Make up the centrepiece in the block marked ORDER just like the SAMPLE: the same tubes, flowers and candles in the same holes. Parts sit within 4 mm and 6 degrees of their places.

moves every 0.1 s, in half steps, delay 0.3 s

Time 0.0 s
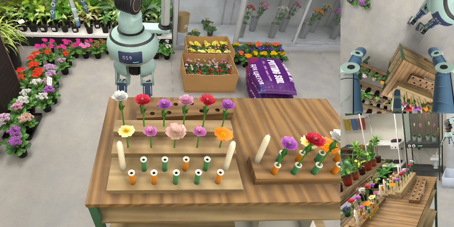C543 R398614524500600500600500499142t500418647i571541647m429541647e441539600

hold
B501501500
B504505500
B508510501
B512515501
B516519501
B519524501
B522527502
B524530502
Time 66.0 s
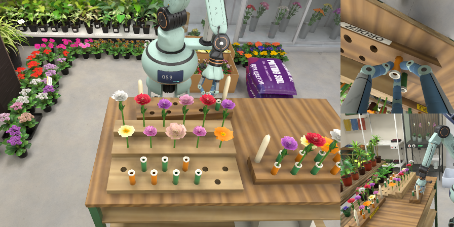C543 R551686480490596473599508490015t500483647i514507646m488507646e530550530

hold
Rt500507497i493494496m506495497
Rt500499500i499500500m501500500
Rt500498500i502501500m498501500
Rt500496500i504502500m496502500
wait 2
Ri502501500m498502500
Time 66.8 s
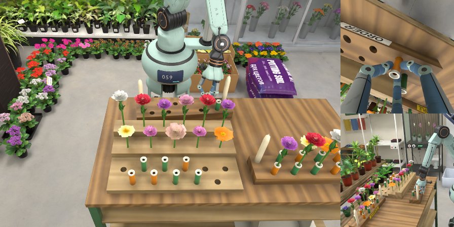C543 R551686480489596473599509490018t500481647i515508646m486508646e531550530

Ri501502501m498502501
hold
Rm498501501
Ri501500500
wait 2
R500478500t500496500i503502500m497502500
R500450500
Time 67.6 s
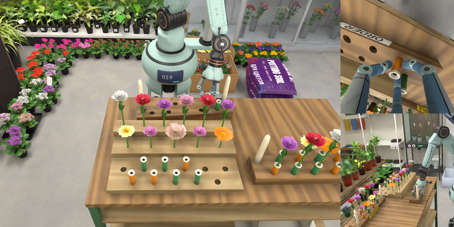C543 R551687480489596473599509490027t500478647i519511647m481511647e531550529

R499422502
R499406502
R499398502
R498402499503500499500
R496416485504496500500
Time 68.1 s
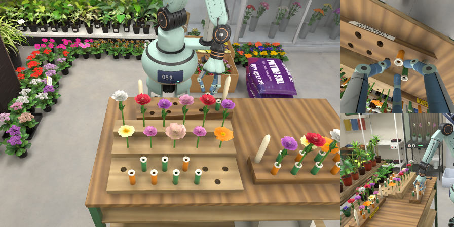C543 R551671480489596472599509491034t500475647i522512647m478513647e523543541

R489430466504494500500
R480444438504492500500
R473452417506490501500
R467462405506488501500
R467468401504488500500
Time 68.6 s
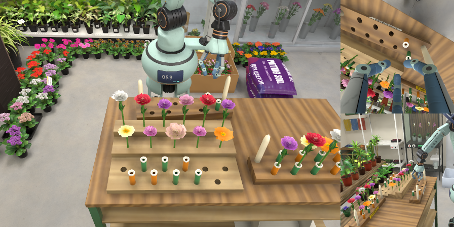C543 R549649472491596475600508495034t500474647i522512647m478513647e515540549

R468474399504488502500
R466478398504488502500
R465486395504490500500
R465492395504490500500
R466500398503488499500
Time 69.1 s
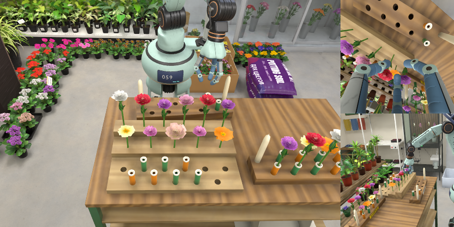C543 R539641445493598480599508507034t500474647i522512647m478513647e517545534

R466506398503488499500
R467514396503488499500
R466522398503488499500
R467532401504490497500
R468542403503490499500
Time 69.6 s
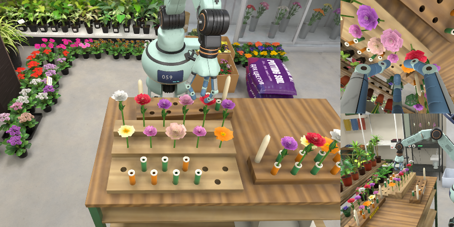C543 R530641417496599485598506518034t500474647i522512647m478513647e517559511

R472556409501488498500
R475566417499488497500
R480574438499490497500
R487578461500492500500
R496578480502496501500
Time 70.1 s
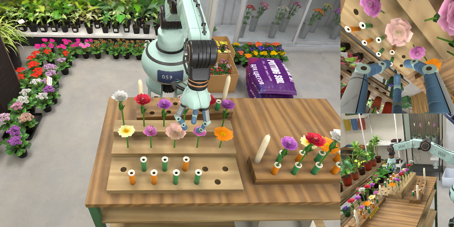C543 R522655393500599488596503528034t500474647i522512647m478513647e515589487

R500574491502498501500
R500554496
R501534498500500500500
R500516500
R500506500
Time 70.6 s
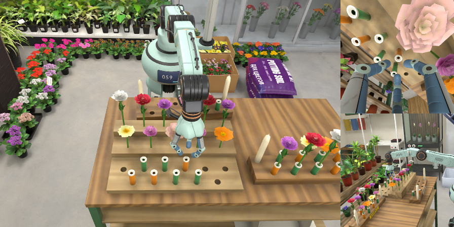C543 R520674387500600490595503532034t500474647i522512647m478513647e514606481

R500502500
hold
hold
hold
R499508502
R499520502
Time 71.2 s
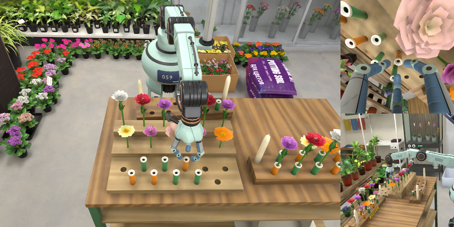C543 R520677387500600490595503532034t500474647i522512647m478513647e514607480

R499532502
R500540500
R500536500
R500528500t500505500i496498500m504498500
R500518500t500504498i495497498m505497498
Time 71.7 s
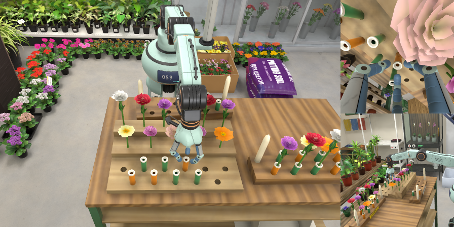C543 R520683388500600490595503532034t500474647i522512647m478513647e514608480

R500510500t500504500i496498500m504498500
R500504500t500503499i496498499m504498499
Rt500501501i500500501m500500501
Rt500502499i496498499m503498499
Rt500503500i497498500m503498500
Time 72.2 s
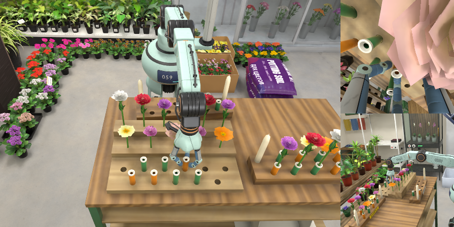C543 R520688388500600490595503532024t500480646i517510646m483510646e514609480

Rt500504500i496498500
Ri497498501m503498501
Rt500499500i501500500m501499500
Rt500502499i496498498m503498498
Rt500506497i492495495m507496495
Rt500509496i489494494m510494494
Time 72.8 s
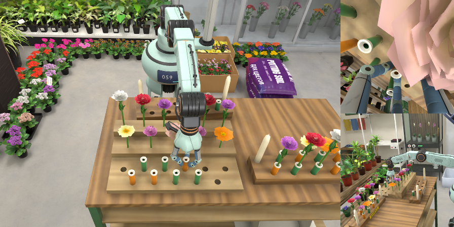C543 R520688388500600490595503532018t500482647i514508647m485509647e514609480

hold
Rm508495496
Ri492494496
hold
hold
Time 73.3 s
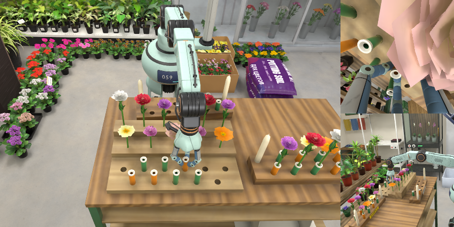C543 R520688388500600490595503532015t500483646i512508645m487508645e514609480

R500488500t500511495i488492493m512493493
R500474500i487491492m513492493
R500458500t500512495
R500448500
R501428503
R501406503498500499500
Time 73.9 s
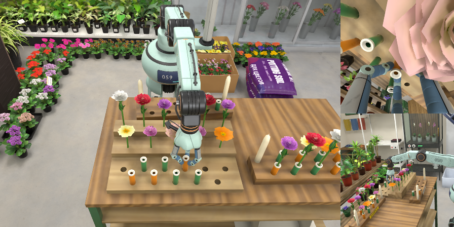C543 R520684388500600490595503532014t500483646i512507645m488507645e514607480

R503396512
R507396528
R513402543502500501500
R516406556504500500500
R518414566
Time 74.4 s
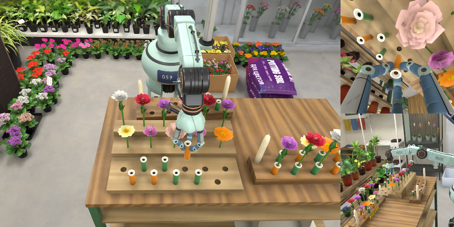C543 R520661389501599489595503532014t500483646i512507646m488508645e514594485

R520420571
R523428579
R525434584
R525444589
R526454596
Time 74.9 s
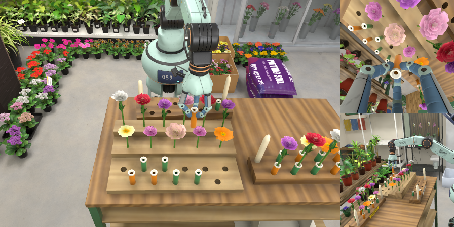C543 R525637406501600490595502532014t500483646i512507646m488508645e515568502

R529472599
R530490602504502502500
R530514600
R530534596503500499500
R525556584
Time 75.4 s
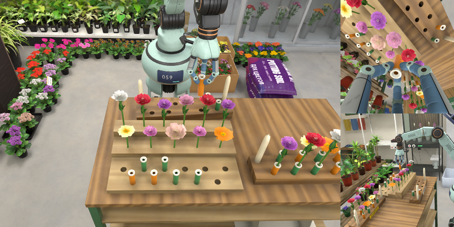C543 R533625432501600490595503532014t500483646i512507646m488507645e516549526

R520572576
R519586564t500512494i488490492m511491493
R518592552
R514598540
R510600531
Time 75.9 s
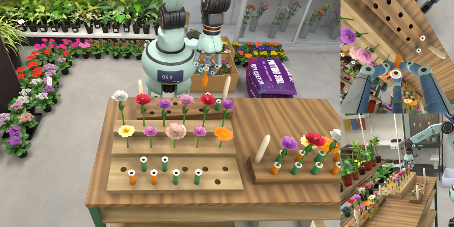C543 R540638456500600491595502531014t500483646i512507645m488507645e515543539

R506592520
R502580510
R501556503
R500534500
R500516500
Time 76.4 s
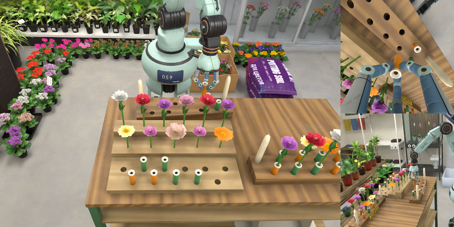C543 R543664465500600492595502532014t500483646i513507645m487507645e519546532

R500506500
hold
hold
hold
R500512500500500504500
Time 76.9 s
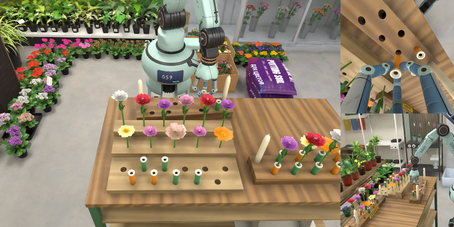C543 R543671465501600492595502531014t500483646i513507645m487507645e520548529

R502524501500500509500
R502526501500500509500
R502522501
R500518500499500502500
R500516500
R500514500
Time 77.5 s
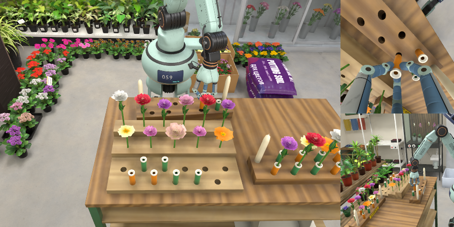C543 R543676465495600492595507531014t500483646i513507645m487507645e522550526

R500514500
R500516500
R499520502
R500522500
R500522500t500513493i489490493m511492494
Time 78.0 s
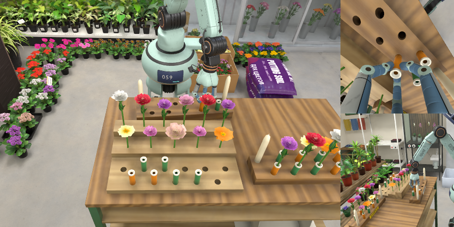C543 R543680465495600492595507531014t500483646i513507645m487507645e523552523

R500518500
R500512500
R500508500
hold
hold
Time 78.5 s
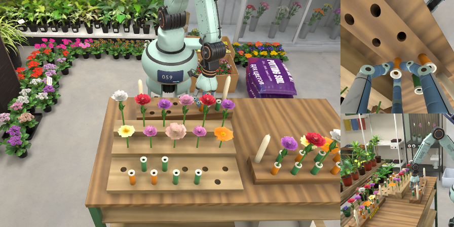C543 R543686465495600492595507531014t500484646i513507645m487507645e525554520

hold
Rt500507497i494494497m506495497
Rt500500499i499500500m501500500
Rt500498500i502501500m498501500
Rt500497500i503502500m497502500
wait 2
Ri503501500m498501500
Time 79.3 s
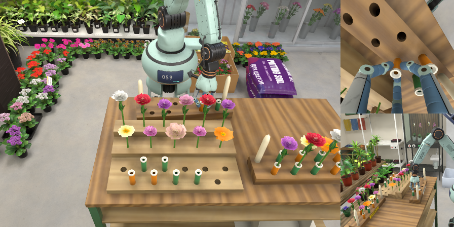C543 R543686465495600492595507531018t500481646i514508646m486508646e525554520

Rt500499500i503501500m497501500
Rm497501501
Rt500499501i502501501m498501501
Rt500499501
hold
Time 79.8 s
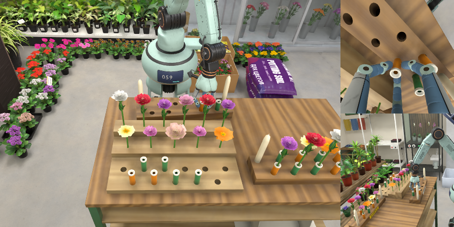C543 R543686465495600492595507531024t500479646i518510646m483510646e525554520

hold
R500478500t500496500i503502500m497502500
R500454500
R500426500m497502500
R500408500
R499398497
R497400492498498499500
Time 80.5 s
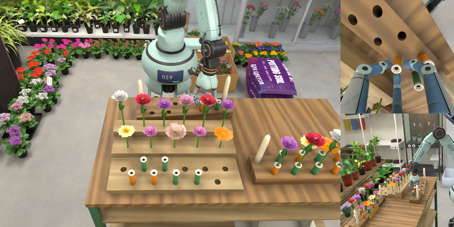C543 R543679465495600492595507531033t500475647i521512647m479512647e522550526

R495408473496496498500
R492412452496494498500
R492426432496494500500
R490436418494494499500
R487454410494494499500
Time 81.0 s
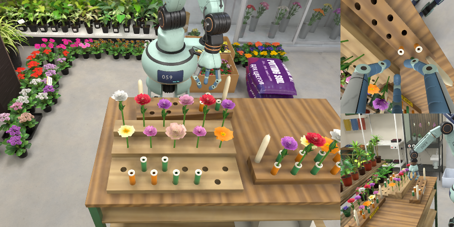C543 R542653461496599489594507533035t500474647i522512647m478513647e517544537

R486466403494494499500
R486482398494494499500
R485496396494494499500
R486508397494496499500
R486518397492496498500
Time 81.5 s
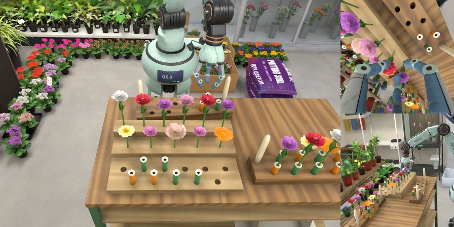C543 R539639437498599484592508538035t500474647i522512647m478513647e518550525

R487530401492494498500
R484538402492494498500
R488546404492494498500
R488552408492494498500
R489560411491494500500
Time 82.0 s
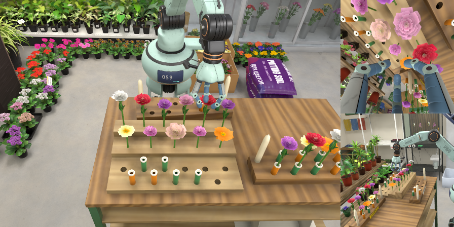C543 R535643410500598480590509543035t500474647i522512647m478513647e519565505

R489564415491494500500
R489572420492494498500
R491576430492494498500
R494576446494496499500
R497568463494498499500
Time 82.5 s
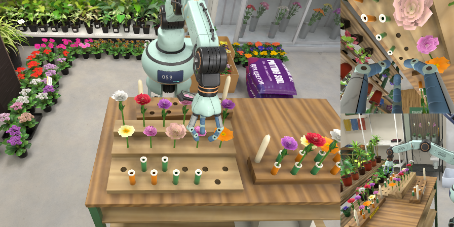C543 R531658385502597474587511547035t500474647i522512647m478513647e518591486

R499548479494498499500
R500530491496498500500
R501516498
R501508498
hold
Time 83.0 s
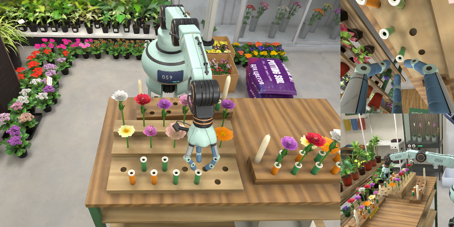C543 R529675375504595470586513550035t500474647i522512647m478513647e518608480

hold
hold
R500508500
R500520500
R498534499
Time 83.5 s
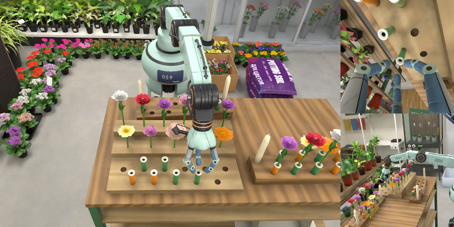C543 R529677375504595469586513550035t500474647i522512647m478513647e518609480

R498540499
R500538500
R500530500t500505500i496498500m504498500
R501518498t500504498i495498498m504498498
R500510500t500504500i496498500m504498500
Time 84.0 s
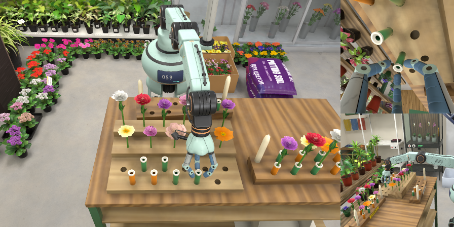C543 R529685375504595469586513550035t500474647i522512647m478513647e518612480

Rt500503499i496498499m504498499
Rt500501501i499500501m501499501
Rt500502499i496498499m503498499
Rt500503501i497498501m503498501
Rt500504500i496498500
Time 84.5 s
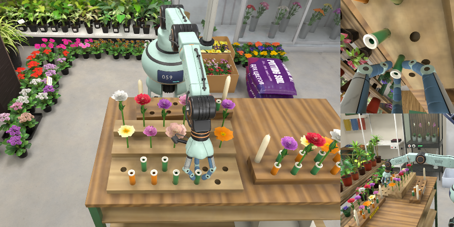C543 R529688375504595469586513550024t500480646i517510646m483510646e518613479

Ri497498501m503498501
Rt500501500i499499500m501500500
Rt500503498i495497497m505497497
Rt500507497i491495495m509495495
Rt500509496i489493494m511493494
hold
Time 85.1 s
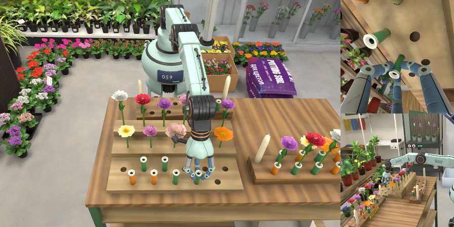C543 R529688375504595469586513550019t500482647i514509647m485509647e518613479

hold
hold
R501488498t500511495i486492492m514492492
R500474500t500512494i485491491m515491491
R500458500
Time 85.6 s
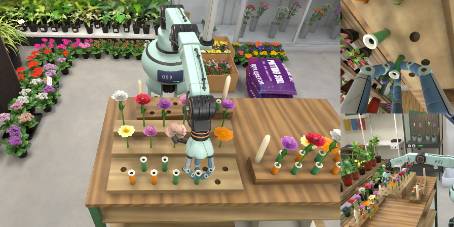C543 R529688375504595469586513550016t500483646i513508646m486508646e518613479

R499446502
R499426506500504500500t500510495i487493493m511492493
R500406513502508501500t500508497i490494495m509493495
R503398528503512499500
R502400543503512499500t500509496i489494494
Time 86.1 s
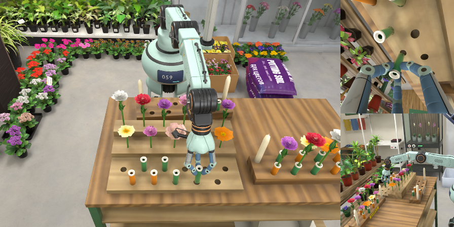C543 R529677375503595469586513549015t500484646i513507646m487508646e518607481

R500404557503512499500
R500412566503514499500t500511495i487493493m511492493
R501418573504514500500t500512494i486492491m513491492
R503424579504512500500i485491491m514490492
R504430586504512500500
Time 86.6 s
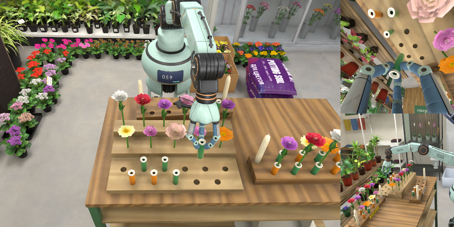C543 R530651385501595470591512540015t500483646i513508646m487508646e518581492

R502436591503514499500
R502444596502514501500
R502454600504514502500
R502468605504514500500
R503482607503514499500
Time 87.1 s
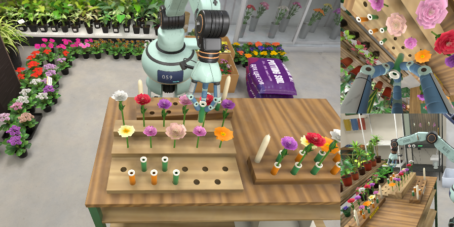C543 R530631408498596472595511528015t500484646i513507646m487508646e517557514

R503498607504512500500
R503512607504512500500
R503530603504514500500
R502544600502514501500
R503556592502512501500
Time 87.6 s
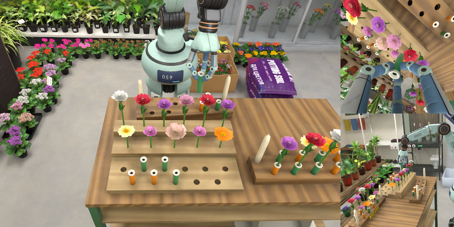C543 R531626437494596474598510516015t500484646i513507646m487508646e514543538

R503566588503514499500
R503576579503514499500
R501584569502512501500
R503592561502512501500t500510495i489492493m511491493
R503594550503514499500t500512494i487492492m512490492
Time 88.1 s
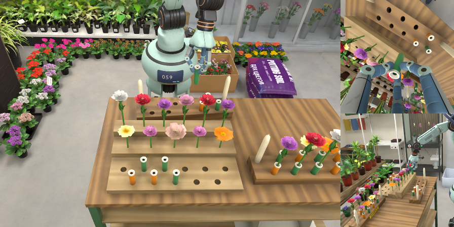C543 R532640463491597475599510503015t500484646i513507646m487508646e511539552

R501590536503512499500i486491492m513490492
R500576520502510501500
R501556512500508500500
R502534505t500511495i489493493m511491493
R499516502t500509496i490494495m509492495
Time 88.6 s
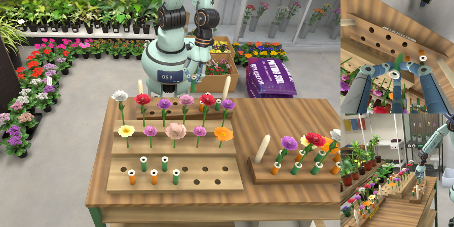C543 R532664477488597478599510492015t500483646i513507646m487507646e515541545

R498506499i491494495m508493495
hold
hold
hold
R504514502498500504500
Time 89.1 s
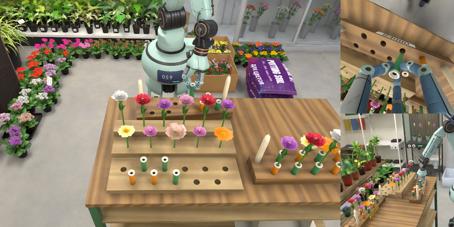C543 R532671478488597478599510489015t500483646i513507646m486507646e516542541

R505528503498500508500
R504528500498500508500
R503522499
R501518503
R499516502
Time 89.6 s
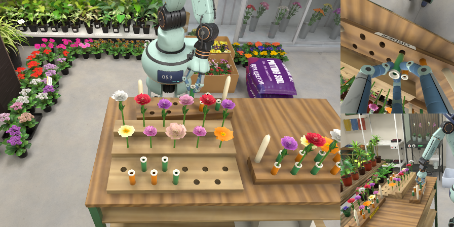C543 R532675478483596478598514489015t500483646i513507646m486507646e519544537

R500514500
R500512500
R500516500
R500520500
R500524500m510493494
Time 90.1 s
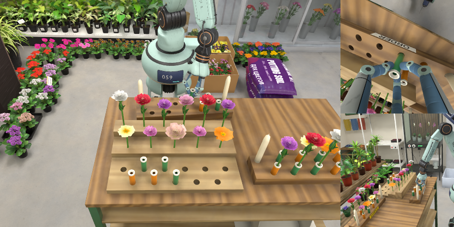C543 R533680478483596477598515489015t500483646i513507646m486507646e521546534

R501528498t500512494i492494496m513493493
R501524498t500512495i495496498m511494495
R501512498t500511495i495496498m510493495
R498506499
R498504499i494495497
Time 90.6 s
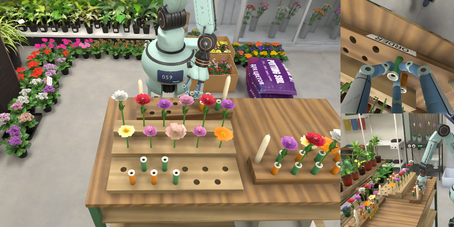C543 R533685478483596478598515489015t500482646i511506645m486507646e523548529

hold
hold
hold
Rt500505498i497498499m505496498
Rt500499500i499500500m501500500
Rt500498500i502501500m498501500
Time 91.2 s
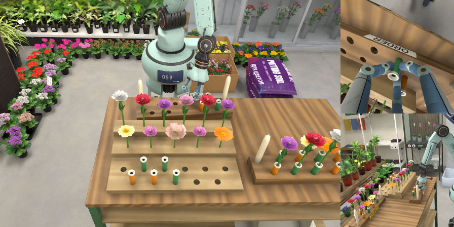C543 R533686478483596478598515489015t500483646i512506645m486507646e524549528

Rt500496500i504502500m497502500
hold
hold
Rt500500499i503502501m498501500
Rt500501500i503502501
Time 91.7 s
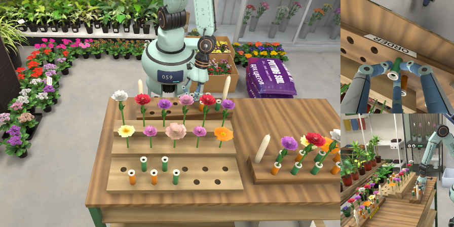C543 R532686478483596477598515489022t500479647i515508645m483509647e524549528

Rt500501500i503502501m499501500
Rt500500501m499501500
Rt500499500
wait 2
R500476500t500496500i504502500m497502500
R500450500
R498422499i503502500
R497406492500498500500t500499500
